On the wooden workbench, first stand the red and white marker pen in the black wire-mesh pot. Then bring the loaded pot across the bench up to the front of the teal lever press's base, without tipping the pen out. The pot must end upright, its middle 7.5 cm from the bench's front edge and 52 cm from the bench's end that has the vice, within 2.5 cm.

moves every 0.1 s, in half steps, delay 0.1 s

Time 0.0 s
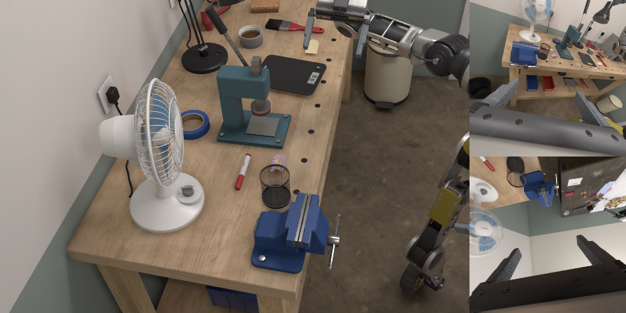C546 R537690506471552420595507470110e562722586 L598732425429545554555487583110e692753382

hold
R498508500
R496522499502500500495
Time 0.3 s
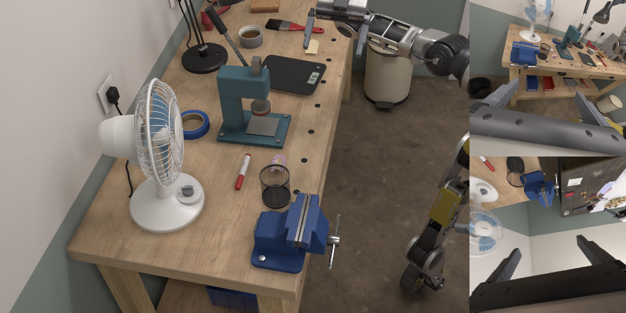C546 R537690506471552420595507470110e562722586 L598732425429545554555487583110e692753382

R487548499504500499500
R481574498505500497496
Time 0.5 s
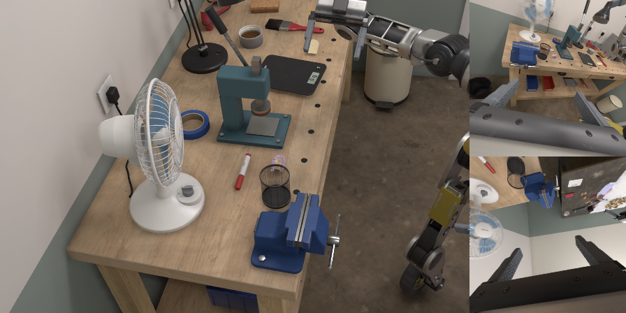C546 R536693505471553420595507470105e562724586 L598732425429545554555487583110e692753382

R475594498507500496500
R469606497509500496494
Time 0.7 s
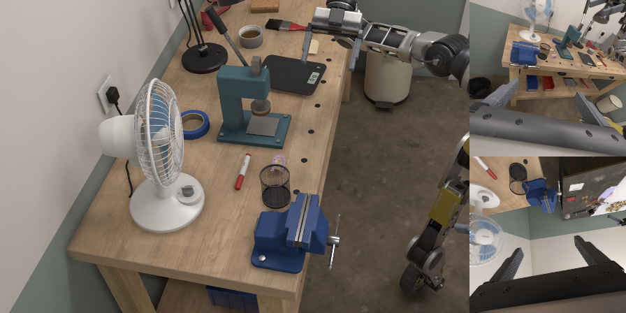C546 R534702505472555422595506470101e561731584 L598732425429545554555487583110e692753382

R464610496511500495500
R460610495511500495493
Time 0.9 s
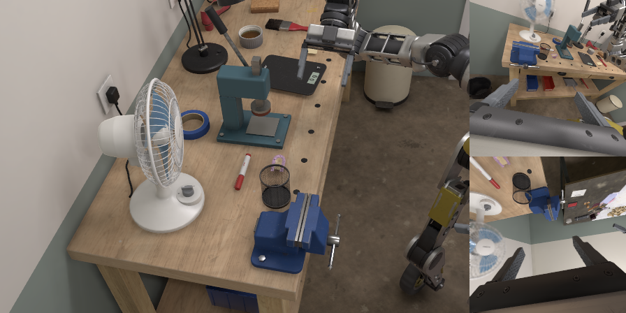C546 R529717505473559424595506470095e563744582 L598732425429545554555487583110e692753382

R454606496513498495500
R448604496513498495492e519526504
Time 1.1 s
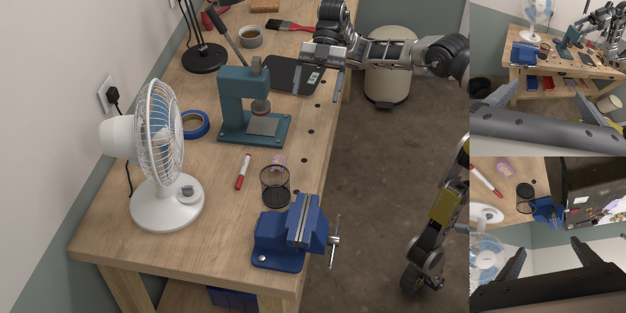C546 R525728504474563427596506471088e565750581 L598732425429545554555487583110e692753382

R441600495515500494500e512508506
R435594494517500494490
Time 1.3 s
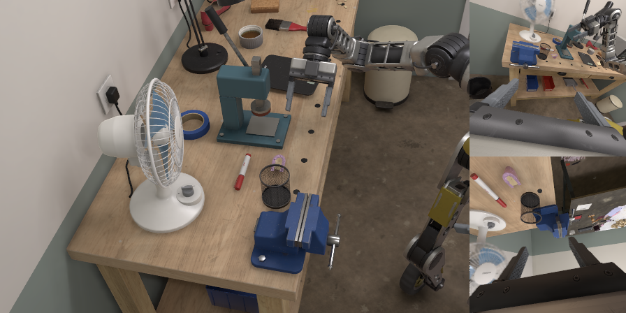C546 R518739503476567430596505472080e567751581 L598732425429545554554487583110e692753382

R428584492517500494500
R424572491519500494500
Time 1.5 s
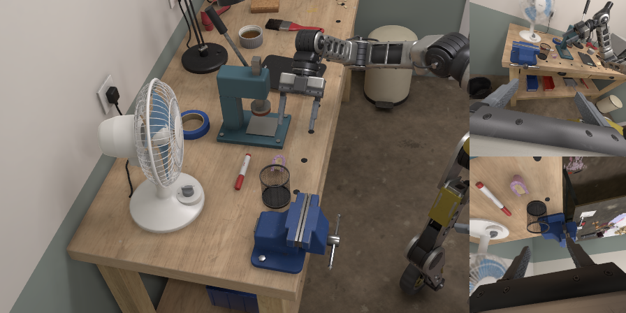C546 R511749502478572435596505473070e565748581 L598732425429545554555487583110e692753382

R424558491519500494487
R429540496517500494500e457456475
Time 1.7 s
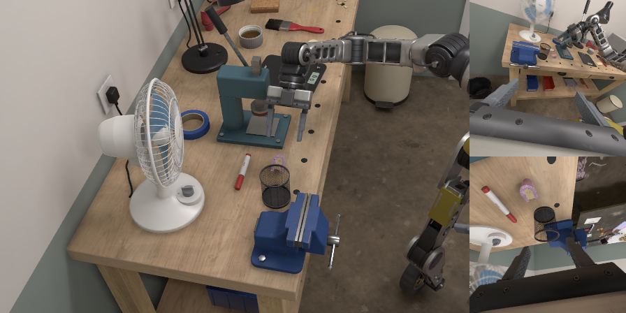C546 R503756501481578440596504474057e561741581 L598732425429545554554487583110e692753382

R434528499515502494500e458496452
R436524496515502494489e455524428
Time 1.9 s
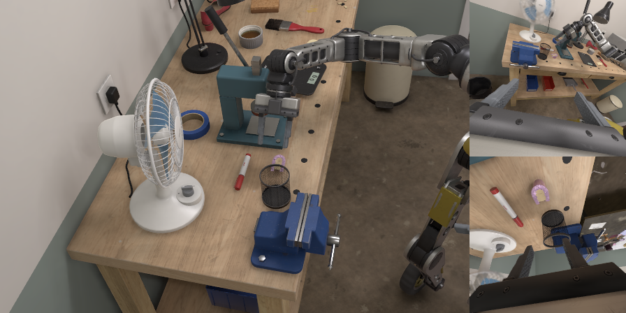C546 R496759501482581445596503474057e556740576 L598732425429545554554487583110e692753382

R428524492519500494500e449524405
R419526488524500490500e444502390
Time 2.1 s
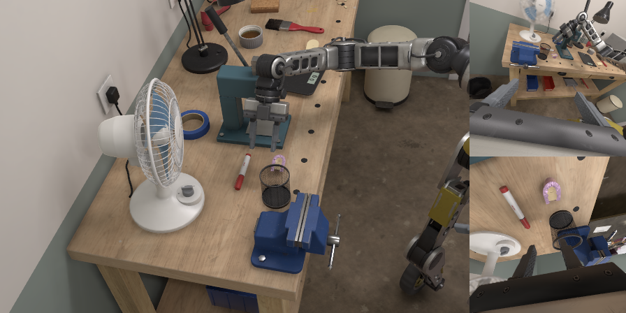C546 R489762500485585450597502474046e551743566 L598732425429545554554487583110e692753382

R425532486528500489500e448482391
R438538490529500491500
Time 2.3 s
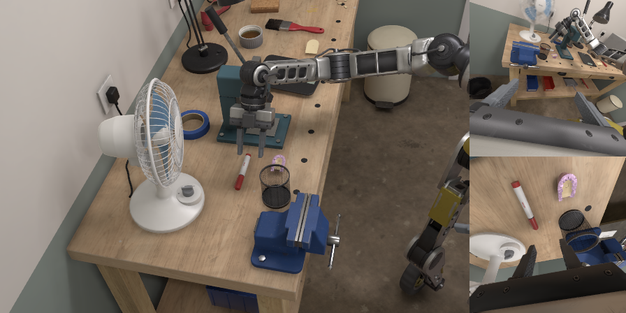C546 R482765499488589457597501475046e548743559 L598732425429545554554487583110e692753382

R458542495525500492500
R475542498519500494500
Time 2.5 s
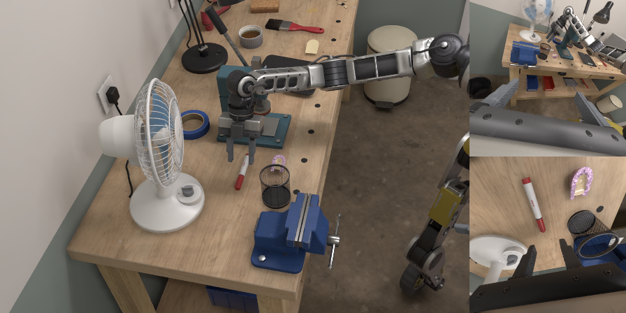C546 R476769498491594466597501475046e544740548 L598732425429545554554487583110e692753382

R487536499514500497500
R496526499508500498500
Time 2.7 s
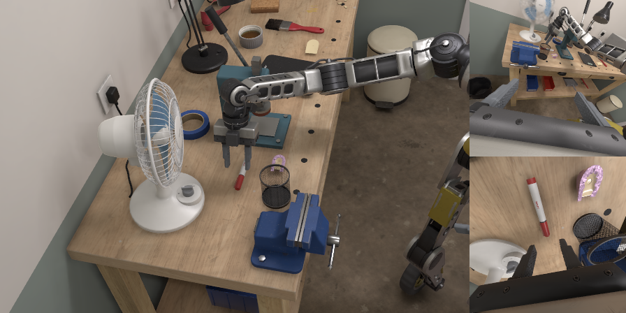C546 R474775497494596474597500476046e542738541 L598732425429545554554487583110e692753382

R498512500
R500504500
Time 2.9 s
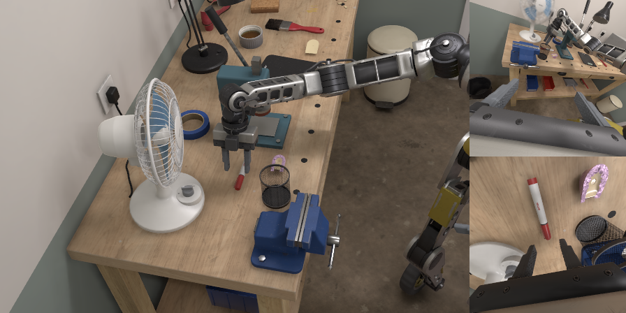C546 R474776497494597475597500476046e542738540 L598732425429545554554487583110e692753382

hold
hold
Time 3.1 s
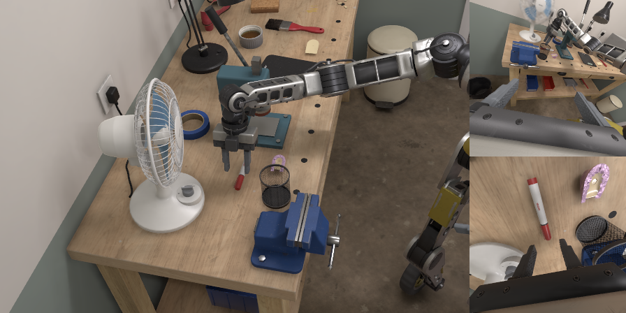C546 R474776497494597475597500476046e542738540 L598732425429545554555487583110e692753382

R500514500
R500530498
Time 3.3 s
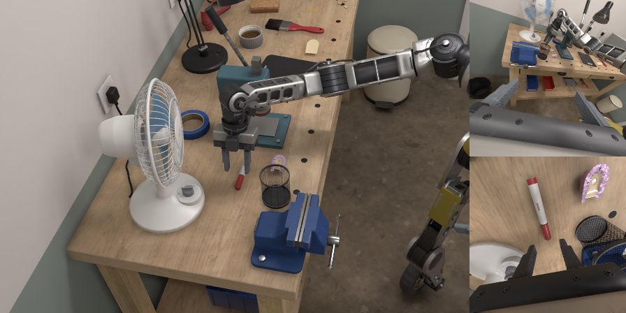C546 R474777497494597475597500476046e542739540 L598732425429545554555487583110e692753382

R499546494
R499556494
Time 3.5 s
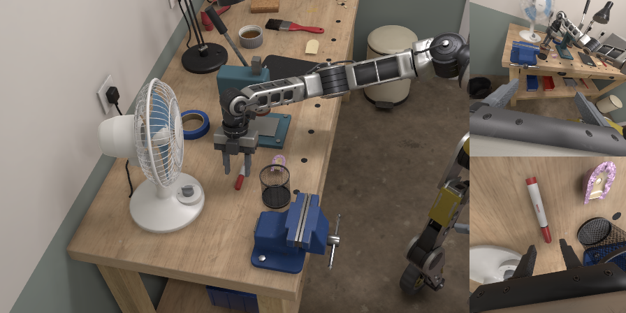C546 R474782497494597475597500476046e542740540 L598732425429545554555487583110e692753382

R499550494
R500538498
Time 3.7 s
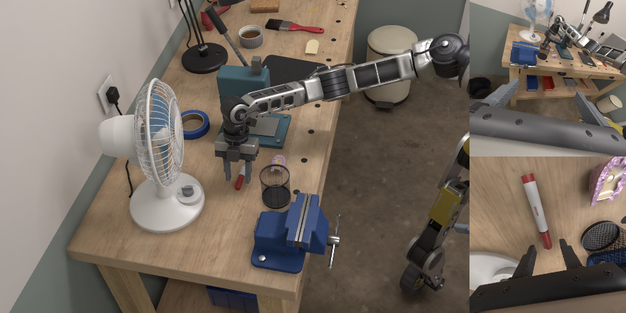C546 R474788496494597475597500476046e543742539 L598732425429545554555487583110e692753382

R500522498
R500512498
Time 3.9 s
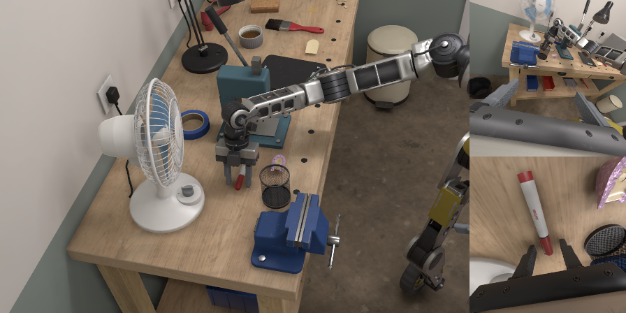C546 R474790496494597475597500476046e543743539 L598732425429545554555487583110e692753382

hold
hold
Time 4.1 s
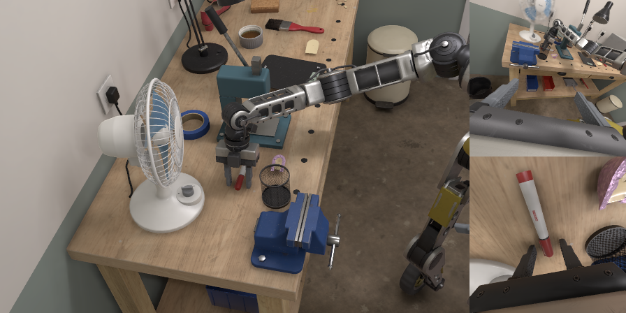C546 R474790496494597475597500476046e543743539 L598732425429545554555487583110e692753382

R500506498500500500462
hold
hold
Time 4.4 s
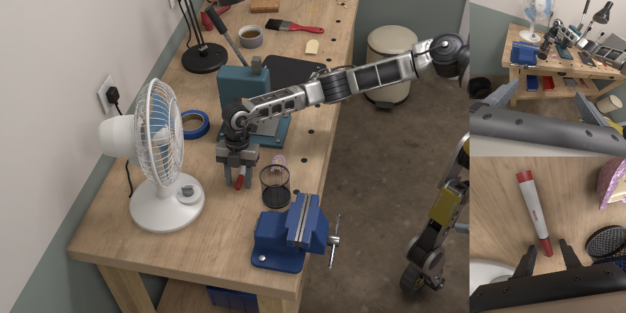C546 R474790496493597475597500475037e543743539 L598732425429545554555487583110e692753382

R498506500
hold
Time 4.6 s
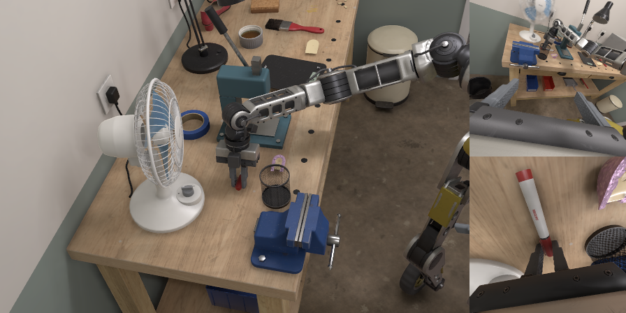C546 R474790496493597475597500476018e543743539 L598732425429545554555487583110e692753382

hold
R498492500
R498474500
R502442498
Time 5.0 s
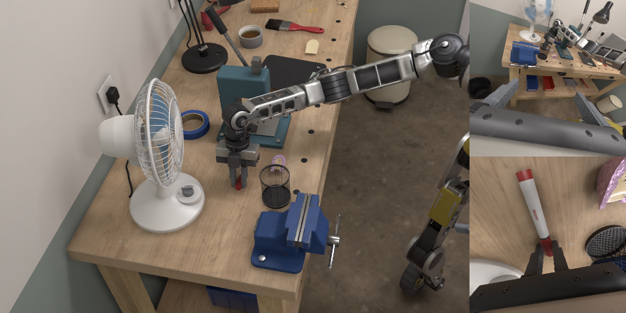C546 R474789496494597475597500476018e543742539 L598733425429545554555487583110e692753382

R505416497498500500500
R509404494488500503500
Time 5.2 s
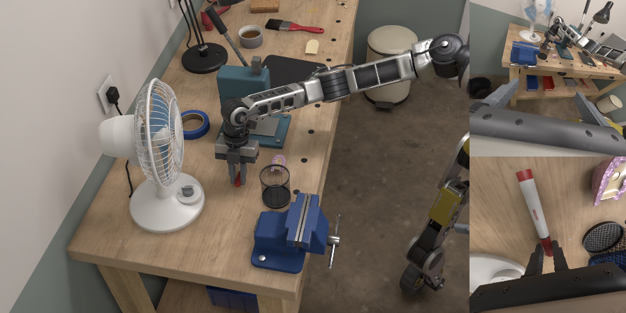C546 R474782495493596474597500476018e542739540 L598732425429545554555487583110e692753382

R512402489475498506500
R515404486467498508500e506502536
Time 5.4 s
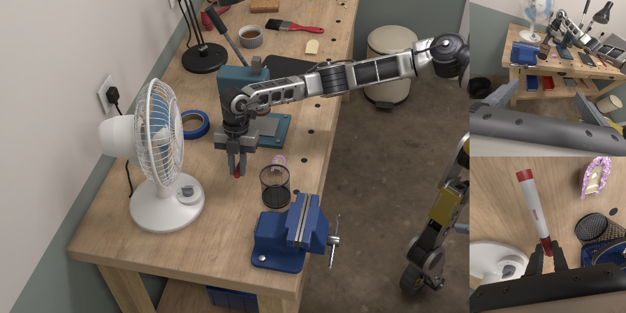C546 R475772495492595469597500476018e542738544 L598732425429545554555487583110e692753382

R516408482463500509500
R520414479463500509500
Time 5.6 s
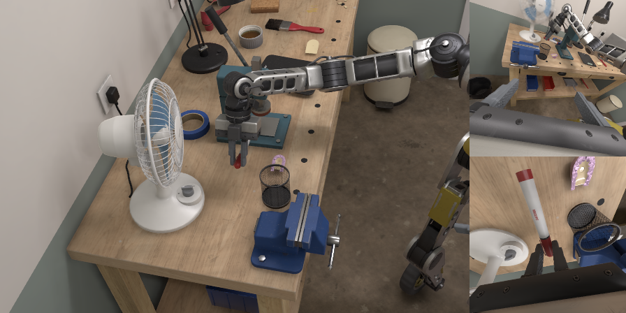C546 R477761493489590457597500476018e543739547 L598732425429545554555487583110e692753382

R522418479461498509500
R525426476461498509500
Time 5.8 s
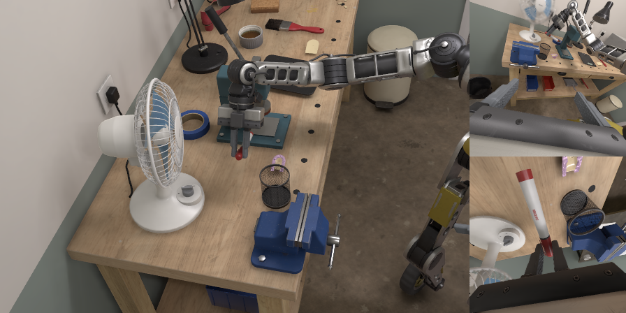C546 R479752491487582445597500476015e544740551 L598732425429545554555487583110e692753382

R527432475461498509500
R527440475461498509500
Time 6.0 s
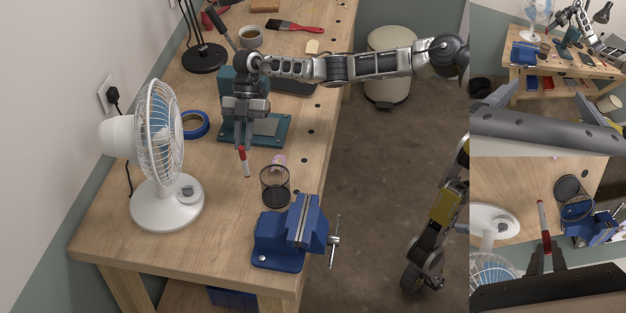C546 R481746489485575436597500477016e545741553 L598732425429545554555487583110e692753382

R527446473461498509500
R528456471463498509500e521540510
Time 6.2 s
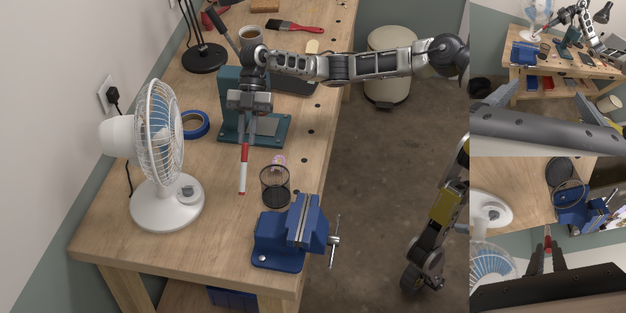C546 R484739486483565426597500477016e547743556 L598732425429545554555487583110e692753382

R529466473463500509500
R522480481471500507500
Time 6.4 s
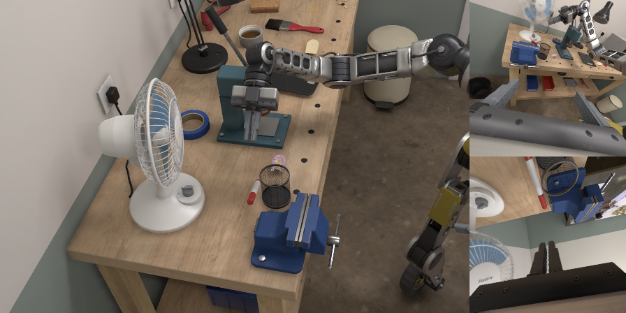C546 R488733483481550416598500478006e550749558 L598732425429545554555487583110e692753382

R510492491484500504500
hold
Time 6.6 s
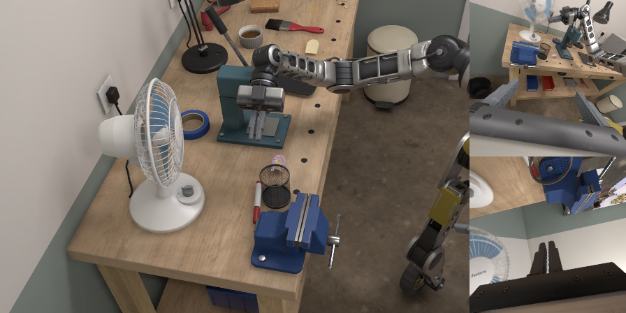C546 R490732481480542411597500478006e552752558 L598732425429545554555487583110e692753382

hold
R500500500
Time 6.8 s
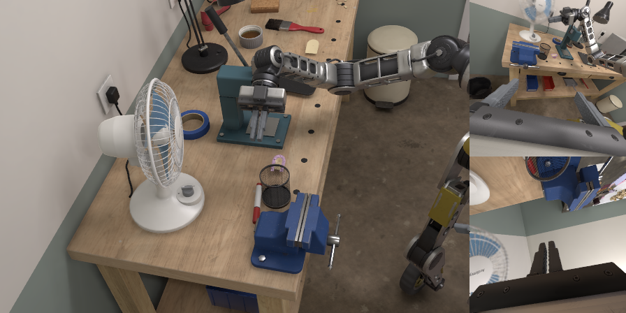C546 R490732481480541411597500478006e552752558 L598732425429545554555487583110e692753382

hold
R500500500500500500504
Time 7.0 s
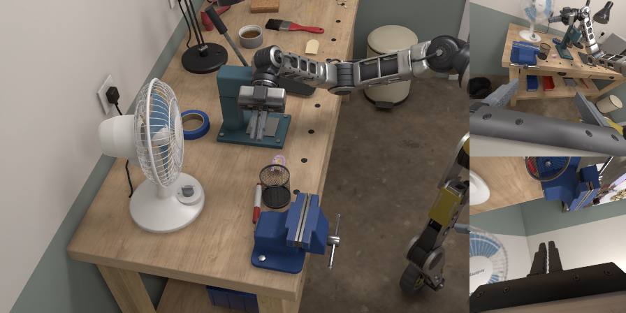C546 R490732481480541411597500478006e552752558 L598732425429545554555487583110e692753382

R499506504504500499500
R498514511508500500510
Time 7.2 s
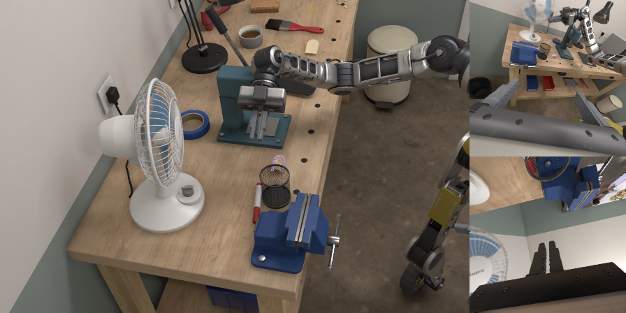C546 R490732481480541411597500478010e552752558 L598732425429545554555487583110e692753382

R494530520516498500500
R494546528527496500510
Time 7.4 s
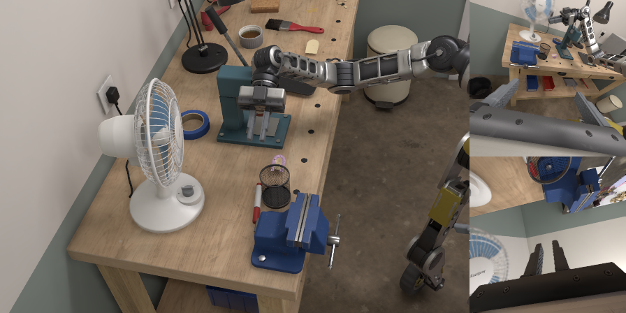C546 R490733482480543412597500478020e552752559 L598732425429545554555487583110e692753382

R494556534533496501500
R492562537537496502500
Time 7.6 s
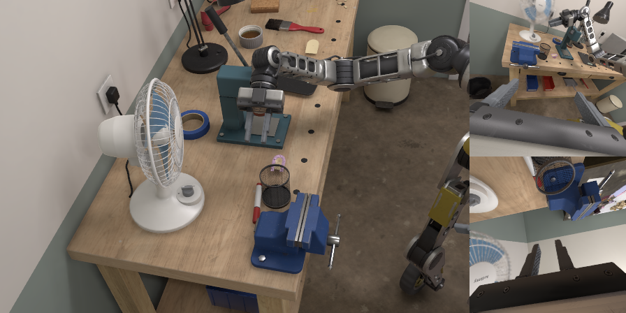C546 R489738485481551416598502479030e552750560 L598732425429545554555487583110e692753382

R494566534539494501500
R495566530539494501500
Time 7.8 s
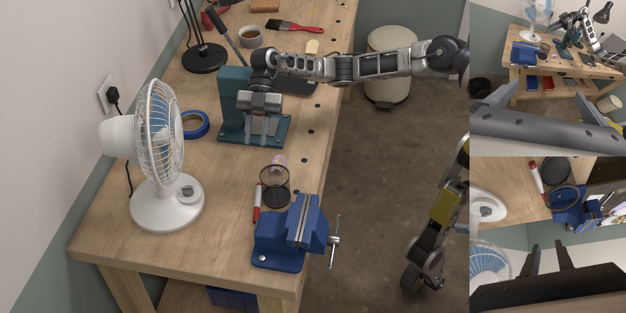C546 R488746489482565426598507482030e551747562 L598732425429545554555487583110e692753382

R494564528539496501500
R496564526539496501500
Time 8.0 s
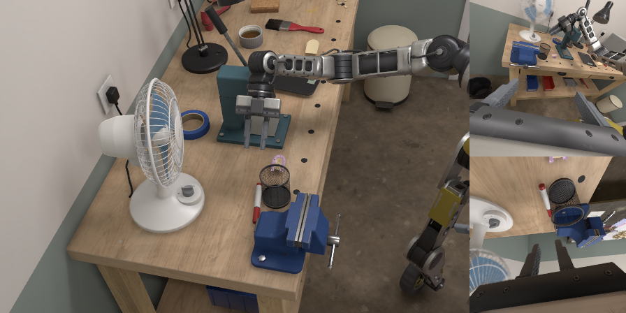C546 R488751492483572433598509485030e551746563 L598732425429545554555487583110e692753382

R497564521535496502500
R497562515531496501500
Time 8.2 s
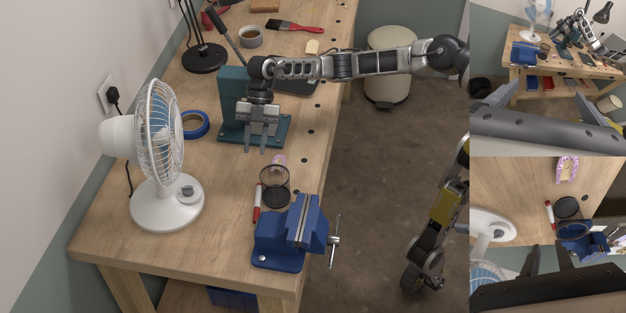C546 R487758495483581444599512488030e550745562 L598732425429545554555487583110e692753382

R500560508522498499500e502514489
R500558502
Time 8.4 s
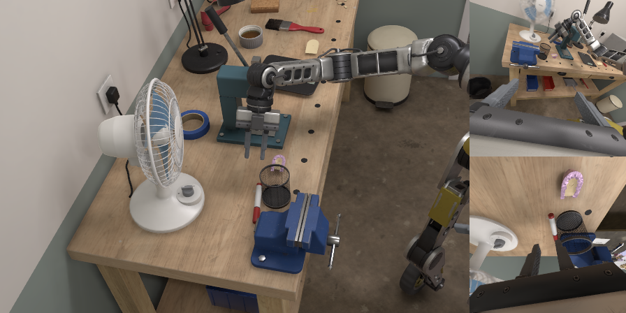C546 R487767497484588455599514491030e550745561 L598732425429545554555487583110e692753382

R502548500
R500530500
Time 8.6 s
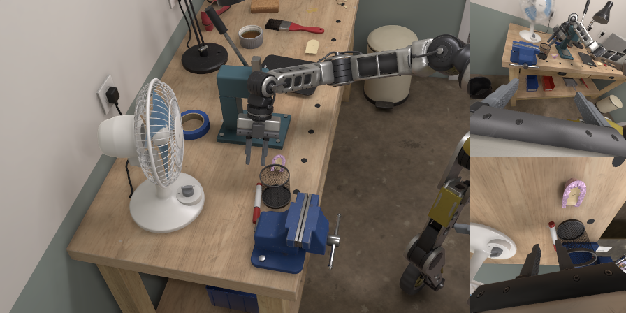C546 R487773497484589458599513491030e551748561 L598732425429545554555487583110e692753382

R500514498
hold
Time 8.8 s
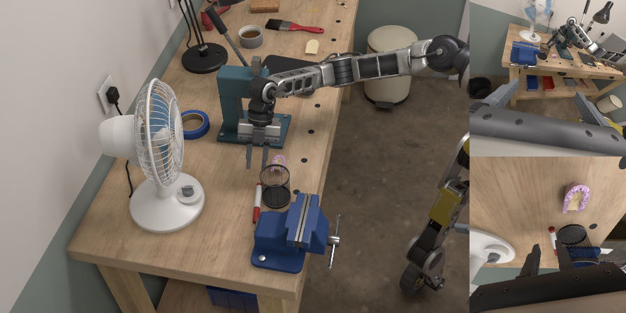C546 R487775497484589457599514491030e551748561 L598732425429545554555487583110e692753382

hold
hold
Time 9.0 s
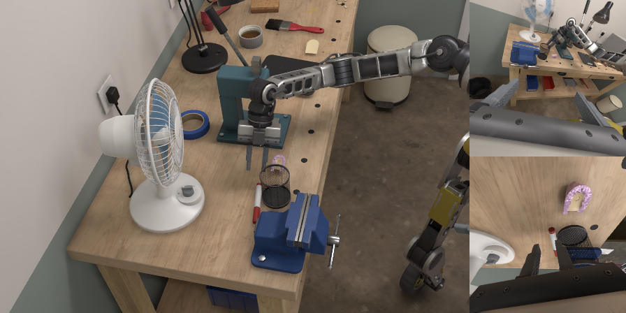C546 R487776497484589457599514491030e551748561 L598732425429545554555487583110e692753382

R502512498
R501526496
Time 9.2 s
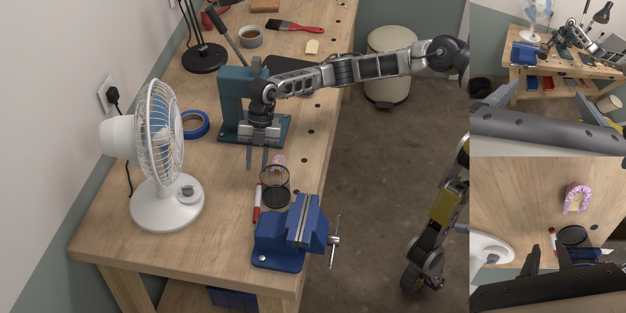C546 R487777496484589457599514491030e551748561 L598732425429545554555487583110e692753382

R501538494
R498544492
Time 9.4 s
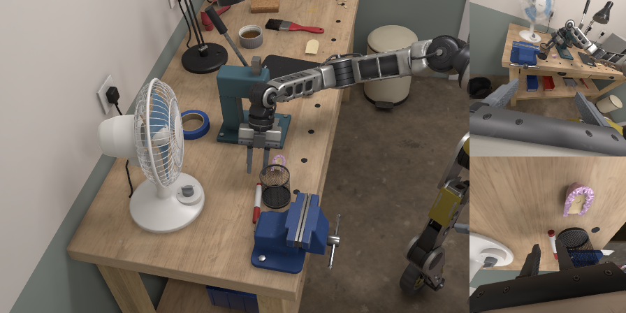C546 R487779496484589457599514491030e551749561 L598732425429545554555487583110e692753382

R500546492
R499538494
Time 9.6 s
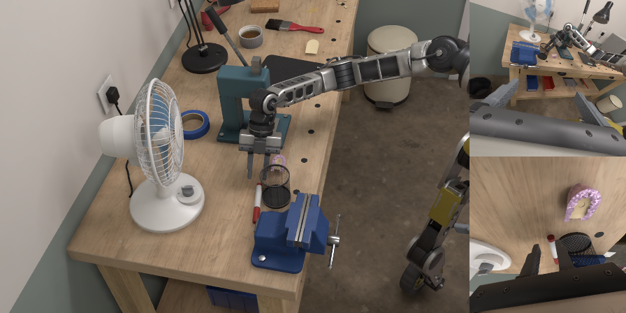C546 R487785495484589457599513491030e552751560 L598732425429545554555487583110e692753382

R497526495
R494516491
